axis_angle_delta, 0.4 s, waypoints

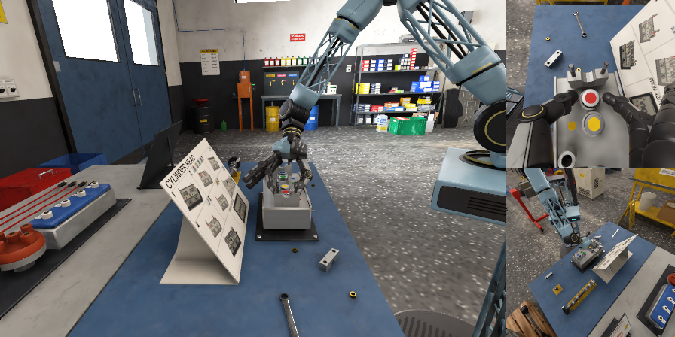R 542 306 134, -27 61 -75, 90 44 3, 43, tips 0 -34 176, 30 123 158, 0 32 178, -30 122 159. Base. Camera 149 944 465, 60 -73 -33, -78 -62 -3

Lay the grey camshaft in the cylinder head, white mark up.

position: 0.4 -0.2 4.9; gripper: 4.3; thumb: 0.0 -0.1 0.0; index: 0.0 0.1 -0.2; middle: 0.0 0.0 0.0; ring: 0.0 0.2 -0.3
